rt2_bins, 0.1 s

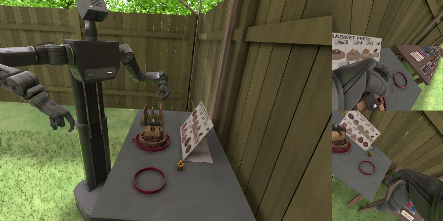R 434 -330 369, 0 0 -100, 76 65 1, 50, tips 13 8 105, 20 70 105, 5 71 105, -8 33 55, -17 32 50. L 355 279 349, 16 -89 -42, -90 -31 31, 15, tips 13 -25 104, 20 -54 105, 5 -53 105, -8 -34 55, -18 -33 50. Base. Camera 1120 -489 715, -62 68 -39, 72 69 5

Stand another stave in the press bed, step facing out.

0 128 128 128 128 128 128 98 128 128 128 128 128 128 128 128 128 128 128 128 128 128 128 120 117 121 146 114 90 206 128 128 128 128 128 128 128 128 128 128 128 128 128 128 128 128 128 128
